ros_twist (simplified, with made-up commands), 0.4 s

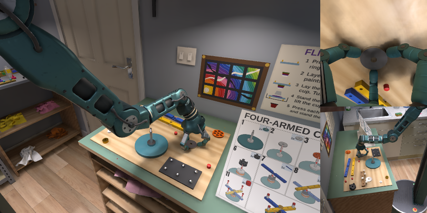R 566 23 12, 0 0 -100, -67 74 0, 52, tips 0 -34 140, 30 17 140, -30 17 140. Base. Camera 115 -361 547, 51 70 -50, 80 -59 -1

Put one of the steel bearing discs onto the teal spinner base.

twist: {linear: {x: -0.001, y: 0.001, z: -0.008}, angular: {x: 0.00, y: 0.00, z: 0.00}}
gripper: {position: 0.050}
thumb: {thumb_x: 0.000, thumb_y: 0.008, thumb_z: -0.005}
index: {index_x: -0.005, index_y: -0.004, index_z: -0.004}
middle: {middle_x: 0.005, middle_y: -0.003, middle_z: -0.004}
cmd_vel: {linear: {x: 0.000, y: 0.000}, angular: {z: 0.000}}
